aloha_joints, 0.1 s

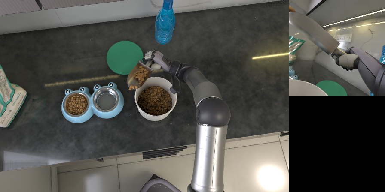R joints 134 49 -31 81 -74 77 65, 521 -462 1020, 72 51 -48, 66 -27 70, 0, tips 37 60 85, 20 27 66, 4 32 53, -9 35 55. Torso joints 775. Camera 267 -147 1936, 17 -23 -96, -80 -60 0
[2.335, 0.853, -0.549, 1.415, -1.294, 1.348, 1.132, 0.00, 0.037, 0.060, 0.085, 0.020, 0.027, 0.066, 0.004, 0.032, 0.053, -0.009, 0.035, 0.055, 0.775]

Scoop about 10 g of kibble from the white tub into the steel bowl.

[2.219, 0.761, -0.410, 1.298, -1.239, 1.221, 1.114, 0.00, 0.036, 0.061, 0.084, 0.020, 0.026, 0.063, 0.004, 0.035, 0.051, -0.009, 0.036, 0.055, 0.775]
